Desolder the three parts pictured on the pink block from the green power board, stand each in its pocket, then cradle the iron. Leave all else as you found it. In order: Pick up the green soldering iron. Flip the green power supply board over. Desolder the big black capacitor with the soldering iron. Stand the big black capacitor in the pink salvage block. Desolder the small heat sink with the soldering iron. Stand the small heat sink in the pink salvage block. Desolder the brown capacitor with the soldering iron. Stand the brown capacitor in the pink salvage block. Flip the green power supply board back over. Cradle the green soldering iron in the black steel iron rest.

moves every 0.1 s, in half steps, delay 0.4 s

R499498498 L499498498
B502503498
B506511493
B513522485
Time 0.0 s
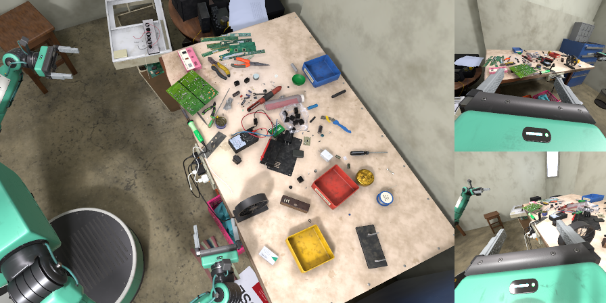C564 R493769319482507598598497518110e433810224 L358753469600508497496505400110e248810428

B519532478
B524540473
B528546469
B531550465
B533553463
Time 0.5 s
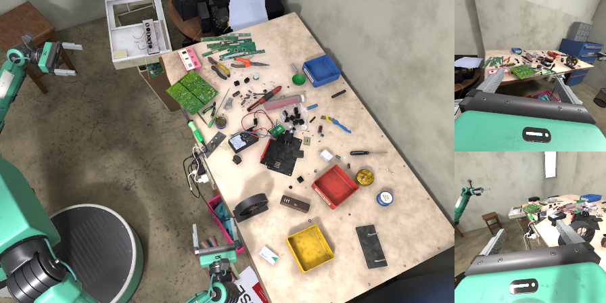C564 R492769321485506599599497515110e430809227 L362753474599508494493505400110e250810435

B533553464
B531551465
B528546468
B524539473
B519531479
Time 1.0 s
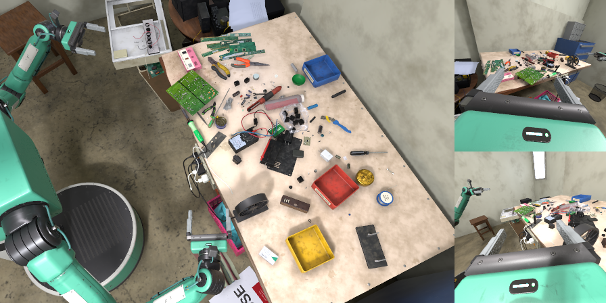C564 R488769331498507600600497502110e415809244 L379753499598508481480505402110e262810472

B513521485
B506510492
hold
hold
hold
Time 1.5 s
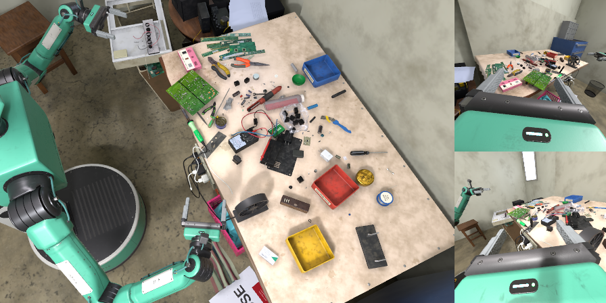C564 R486768339508507599600497492110e404810262 L396754518595508471470504405110e278810506

hold
hold
hold
R500494503 L500496497502500499500
R511478519507506499500 L510490487508496494500
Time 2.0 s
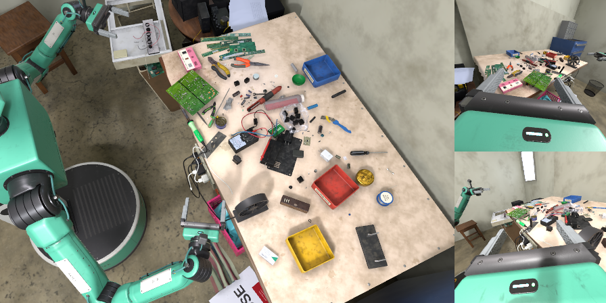C564 R486769338509507599600497491110e402810263 L397753518595508470469505405110e280810509

R528456540516514500500 L524484475515492487500
R541434559524522498500 L536476462523488481500
R548420574529528497500 L544468453526484475500
R553414583530530499500 L551462442531482472500
R550414588527528498500 L553460438534480469500e565530488
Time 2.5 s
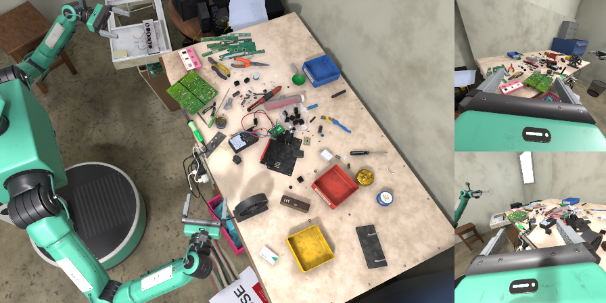C564 R488765342513503599599498487110e404810264 L399752517596506472472510405110e280810509

R536430600519520497500e559494562 L553464438537482469500e579540476
R518448612507508496500e559486562 L550472441538484471500e578538469
R503468622496498493500e561478561 L545484445539486475500
R491488627487492490500e557476562 L537500451540490480487
R485512629481492490500 L531516459541492484500
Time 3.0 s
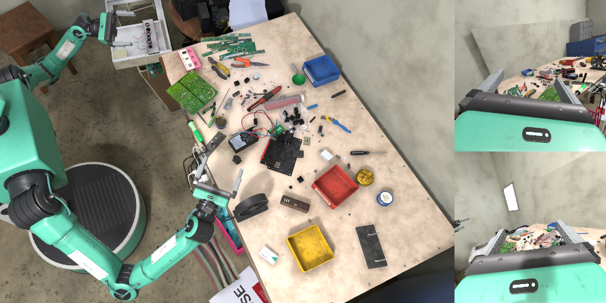C564 R503743368537479591593502463110e419811281 L415742501598485488496545411110e296817506

R480532626477490488500 L526530466544494487468
R470558611469480487500 L523548471546498493500
R459580591458470490500 L518564478547502497481
R447598567446460495500 L511580485547504503500
R439608545439452499476 L505590491548504507483
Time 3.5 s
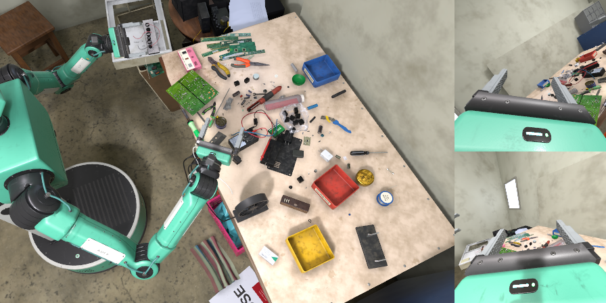C564 R501742403529487595595490469110e433806298 L425744488595471488515575436078e304822502

R438612525436450501500e538454523 L502594493549504509500
R442610512436454504460 L502592496546504509488
R450602500437458503469 L502580496540504508500
R460588489444464502476 L500566497535502508494
R470566486457472502500 L500548497525502505500
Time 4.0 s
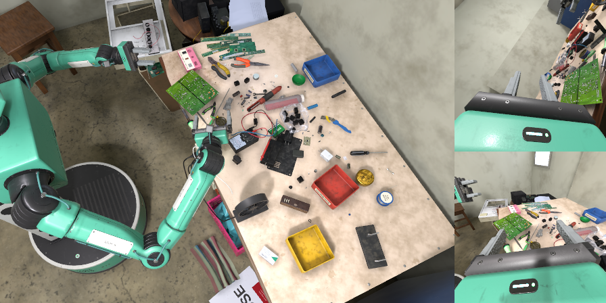C564 R487769420491535593597482516089e442796304 L429767484595482474512596476042e289801519

R480544488470482501500 L500532497517502504500
R489520493484490500500 L500516497
hold
R499498498500500500500
hold
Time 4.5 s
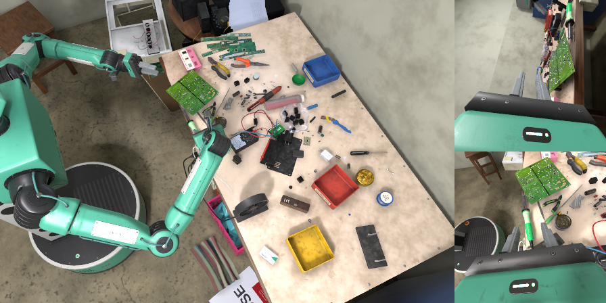C564 R477790419467569564588498548046e448788310 L429783484595495469506600503024e287790525

hold
hold
R497498497 L497496497
L496496495503500500500
hold
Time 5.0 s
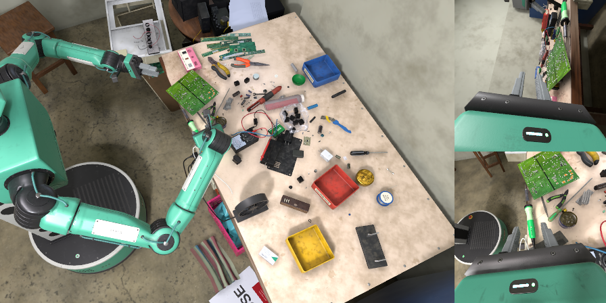C564 R476792419465572560586500551046e449786312 L429784484595496469506600505024e287789526

L499496498500500500500
hold
hold
R489510515 L502526499
R477522532 L506556501
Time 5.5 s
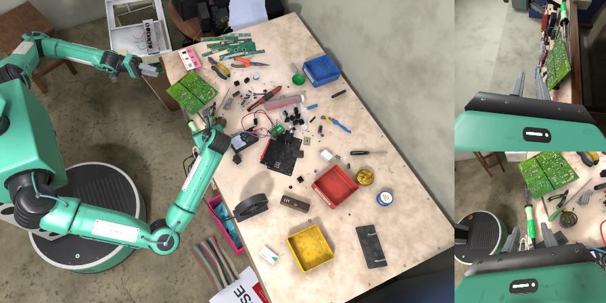C564 R476792418465572560586500551046e449786312 L429784483595497469505600506024e287789526

R472530541 L510576502502500499500
R472532541 L511580501
R479530531 L516568497
R487524519500498500497 L519550495501502502500
R491524508 L525530492
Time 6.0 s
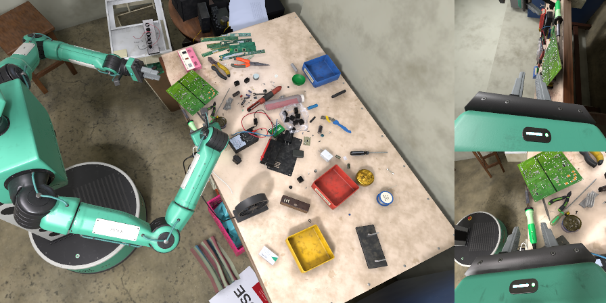C564 R473795423465572560586500551046e449788314 L430792484595496469506600506024e288790525

R495526504501500502497 L529514491
R498526501 L533504486
R499526498 L534498485
R497526497 L534498488
R500524497 L531496487
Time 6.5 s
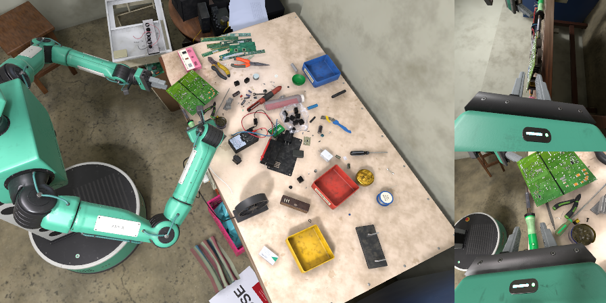C564 R469804430464572559586500552042e447792318 L436807483594497467506600506024e294795524

R500514497500500500497 L518496490
R499502498
hold
hold
R499498498502500499461 L499498498500500500476
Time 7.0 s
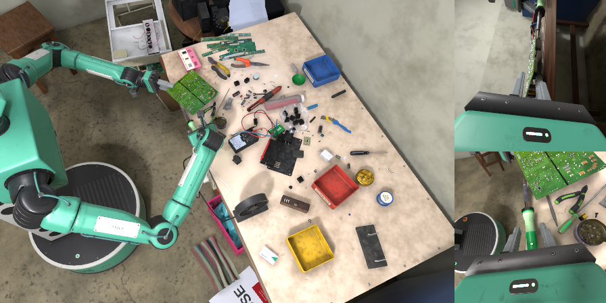C564 R469811430464572560586501551039e445795318 L445807480594497467506600506024e303800522

hold
hold
hold
hold
hold
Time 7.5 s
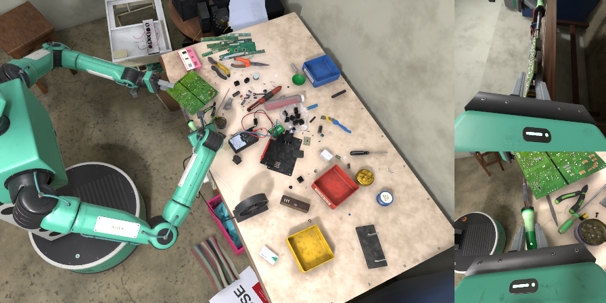C564 R469811430464572560586500551021e445795317 L445807480595497467505600506003e304800521

R491482492 L499470498
R483464483e501496489 L497440500495498507500
R478456477500502500500e500496484 L496414501481496521500
R471462475500502503500 L494406499467494535500
R461476472502506506500 L493406501460492543500e522474518
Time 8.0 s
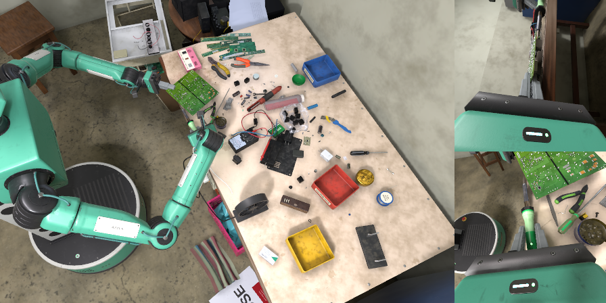C564 R468810429464572560586500551021e445795317 L445806480595498468505600506002e304799522

R452488467503512510500 L490412500460488546500e535470518
R442500462506516513500 L490418500461484548500e551470515
R434506458506518516500 L489424499463480549500e564468512
R434510461507518518500 L487432500466476549500
R435510466508518519500 L487436500464474548500
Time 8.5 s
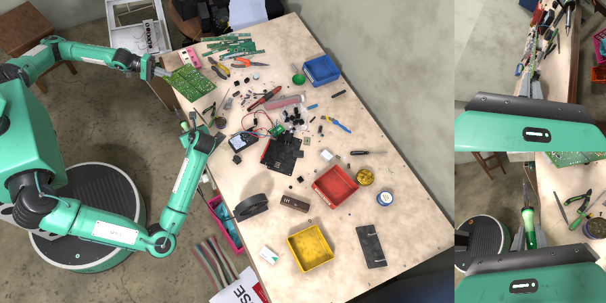C564 R461802423465570562588502548021e444795310 L444785481594520471474595480002e305794525

R439512473509518524500 L488444502462470545500
R442514480509518526500 L488452502462466542500
R446516488511516529500 L487460503464462541500
R451516494514516533500 L487466503464458535500
R454516501515516534500 L488472502462454529500
